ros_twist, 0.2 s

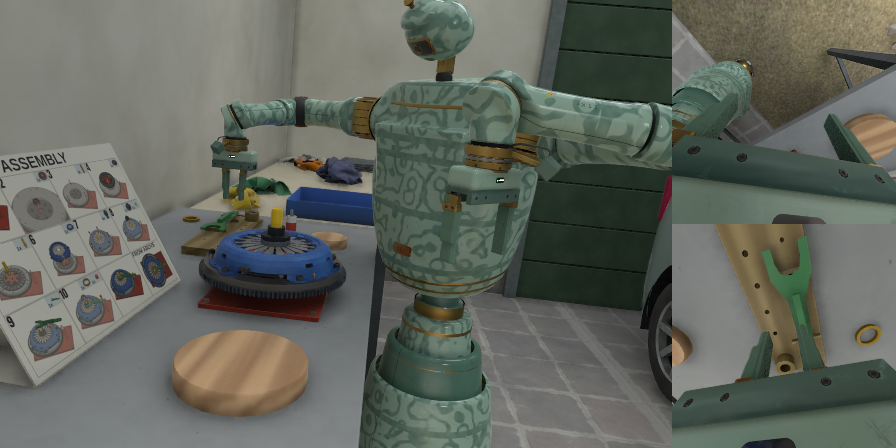R 359 -457 110, 0 1 -100, 70 -71 -1, 31. L 373 364 190, 1 1 -100, 100 3 1, 110. Base. Camera 996 839 386, -59 -77 -23, -80 59 9

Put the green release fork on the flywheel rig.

right_twist: {linear: {x: 0.000, y: -0.128, z: -0.071}, angular: {x: 0.02, y: -0.02, z: 0.22}}
right_gripper: {position: 0.031}
left_twist: {linear: {x: 0.000, y: 0.000, z: 0.000}, angular: {x: 0.00, y: 0.00, z: 0.00}}
left_gripper: {position: 0.110}
cmd_vel: {linear: {x: 0.000, y: 0.000}, angular: {z: 0.00}}
